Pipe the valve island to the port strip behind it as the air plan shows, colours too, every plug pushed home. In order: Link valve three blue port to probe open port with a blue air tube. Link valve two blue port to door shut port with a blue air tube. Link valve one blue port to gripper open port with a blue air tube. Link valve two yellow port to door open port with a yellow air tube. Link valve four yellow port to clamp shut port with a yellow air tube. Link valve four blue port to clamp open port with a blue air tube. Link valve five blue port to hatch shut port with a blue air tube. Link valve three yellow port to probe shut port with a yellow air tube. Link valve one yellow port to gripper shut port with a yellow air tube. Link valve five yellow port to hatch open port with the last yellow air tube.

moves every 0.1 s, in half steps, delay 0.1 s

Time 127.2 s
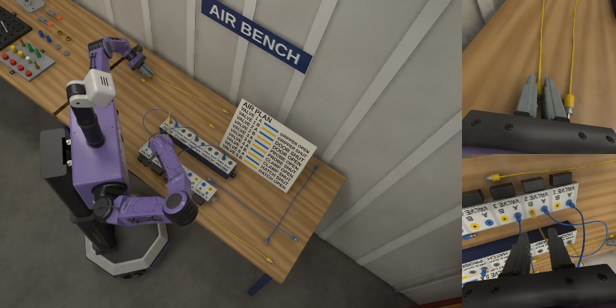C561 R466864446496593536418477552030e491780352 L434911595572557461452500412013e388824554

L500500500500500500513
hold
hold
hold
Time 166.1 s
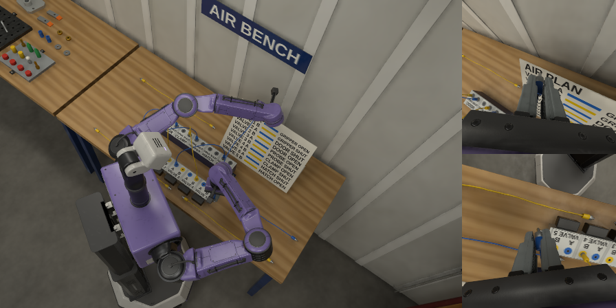C561 R525879400494599490402496520013e558803330 L571828491491571570590536475013e491789459

hold
hold
hold
hold
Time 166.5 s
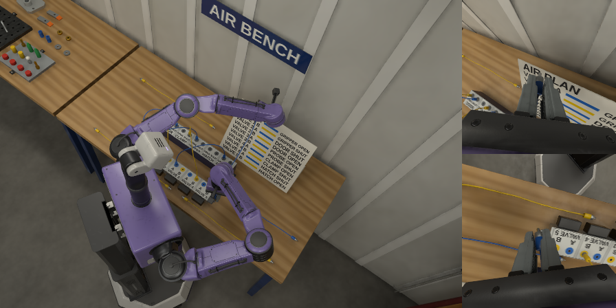C561 R524878400495599490402497520013e558803330 L570827491491571570590535475013e491789459

hold
B500500500
hold
hold
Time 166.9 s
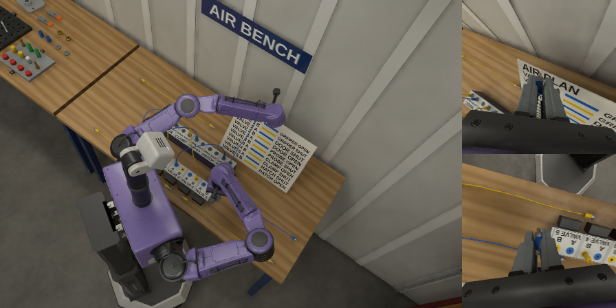C561 R525879400494599490402496520013e558803330 L571828491491571570590536475013e492789459

hold
hold
R492498503510502502500 L482512502488500504500
R481496510522502504500 L458526503478502506500
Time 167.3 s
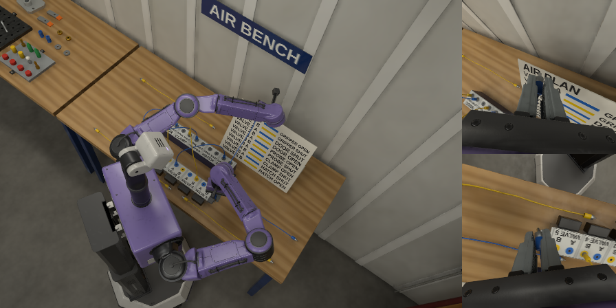C561 R525879400494599490402496520013e558803330 L570828491491571570590536475013e491789459

R466494515532504506500 L429540506466502510500
R456492519535504510500 L408552509459502512500
R451494521534504511500e509528467 L400562514454502514500
R451494526534504511500e509534471 L398566518452502513500
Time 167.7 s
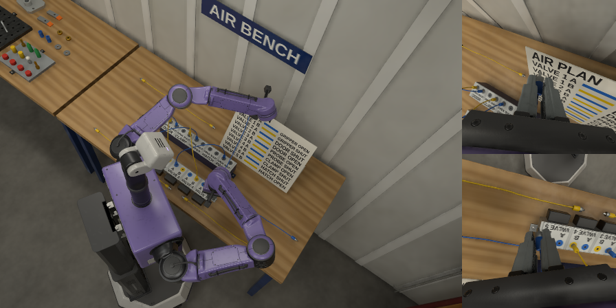C561 R519878403491599507403489521013e559805325 L559834492488582556588535468013e484788468

R455498532534504507500e507532483 L404570520452502513500
R457500537533504503500e503528497 L409570524452500513500
R458504541531504497500e503522510 L412572525452500513500
R459504544530504495500e497518525 L415572531452500513500
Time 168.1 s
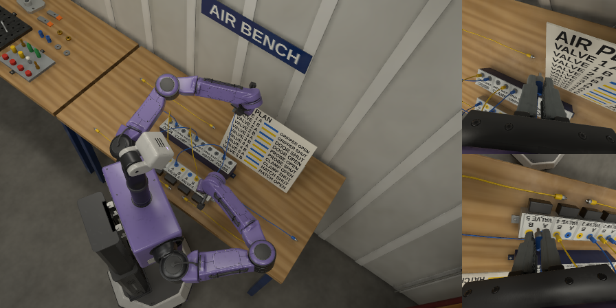C561 R512878408488596526404482521013e561810322 L544846496482593533585531458013e471791482

R460508546530506490500e494514536 L412570532452502513500
R460510546527506487500e493512545 L408572532452502511500
R460512546526508484500e488514558 L399568531451500510500
R458516546522508483500 L390568527451500509500
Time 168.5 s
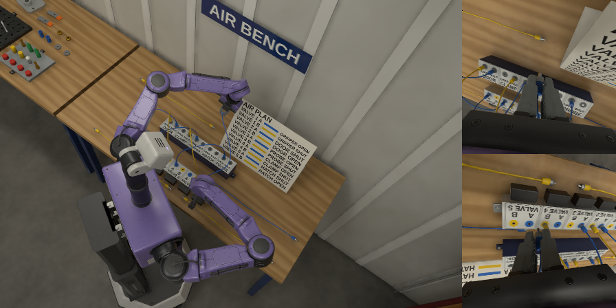C561 R506879415494591541403484521013e560812327 L529857501476597507583524449013e460798490

R456518545520508482500 L383566524453500509500
R458522546518508481500 L380568521453500509500
R463526545516506481500 L380568515453500509500
R466532547516506481500 L381568507453500509500
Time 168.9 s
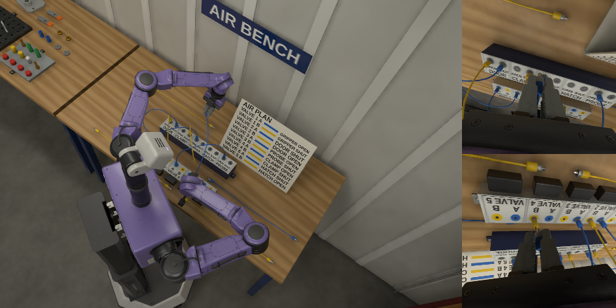C561 R498883424507586551403493524013e556814342 L508870505471593477582512444013e444807496

R475542552513506484500e465534572 L390572495455500510500e453524509
R484552556510506487500e464542563 L402574482460500510500e450536506
R495554556507504492500 L425568472469500507500
R504554549504502495500 L445560465479500504500
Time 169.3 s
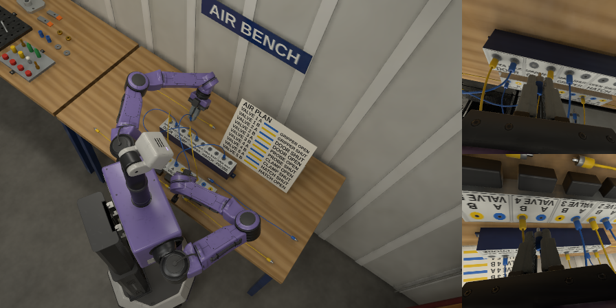C561 R494889432515582556404499527013e551818351 L492881504467584458581503442013e437811497

R508546540 L464546466487500501500
R508536529 L477536471493500501500
R506522517 L488522482
L495510491
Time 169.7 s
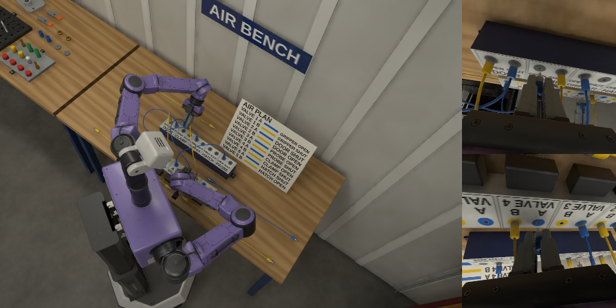C561 R495897439516581557404500527013e547824356 L486888499465580452581500442013e432815497

hold
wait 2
R500504500 L498502499
R498508499 L496508499
R498514499 L496512499
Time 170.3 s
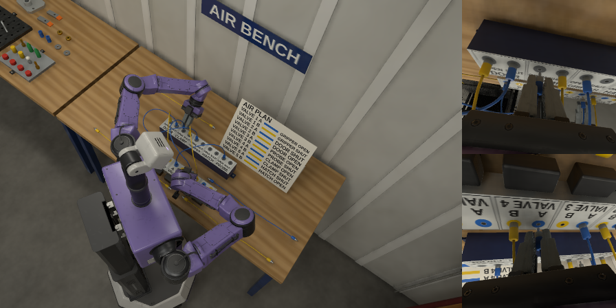C561 R496898439516581557404500527013e547824357 L486889498465580452581500442013e431816497

R498516499 L498516499
R500518500 L500518500
R502520501 L500520500
R502524501 L500522500
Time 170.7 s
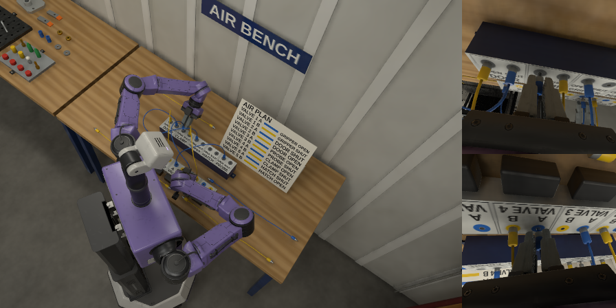C561 R495900439516581557404500527013e547826357 L485891498465580451581500442013e432816497

R502526501 L500526500
R502526501 L500526500
hold
R502508501 L500508500
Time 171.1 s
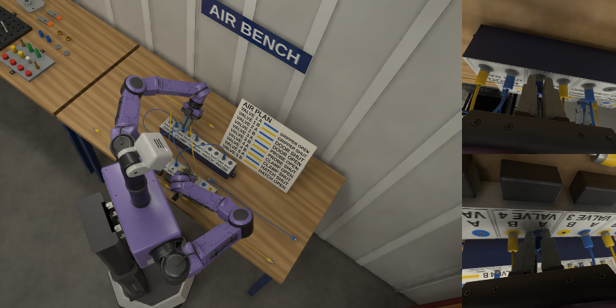C561 R495902439517579558404500527013e546827358 L485893498465580451581500442013e433817497

R502500501e500502500 L500498500
R500498500 L500496500
R500496500
hold
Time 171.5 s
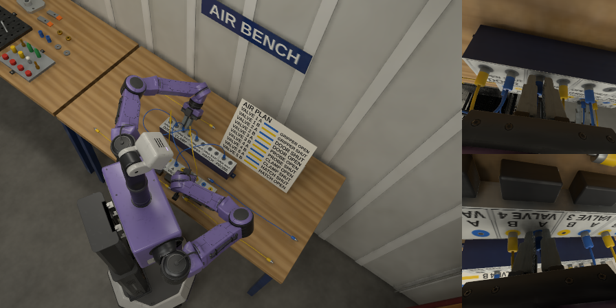C561 R495902439516581557404500527013e546827357 L485893498465580451581500442013e432817497

hold
hold
R501496498501500498513 L500496500500500500513
hold
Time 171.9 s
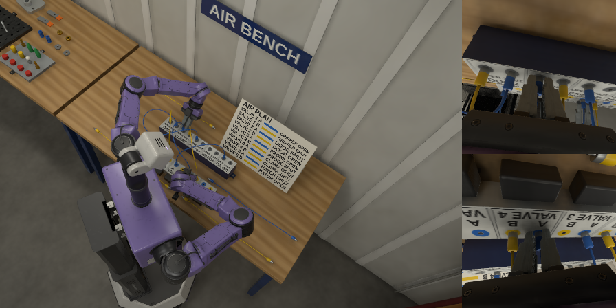C561 R495902439516581556404500527013e546827357 L485893498465580452581500442013e432817497

hold
R500502500
R500490496 L504488506
R497468486 L510468513502500501500
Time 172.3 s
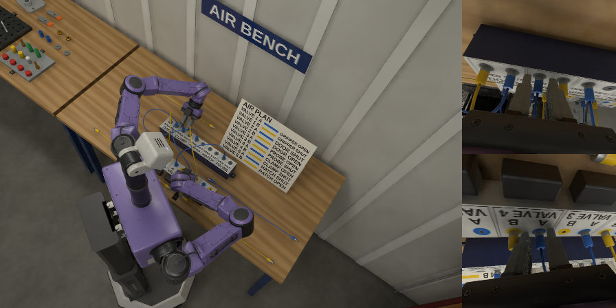C561 R495901439517581557404500527026e546827358 L485893498465580452581500442026e432817497

R498442467498498499500 L520438521508496501500
R505424450493494497500e524444471 L528410522516488502500
R521426435485490494500e529436460 L534394511524480505500e496478499
R541440428477488489500e531434450 L536390495530474506500e488470497
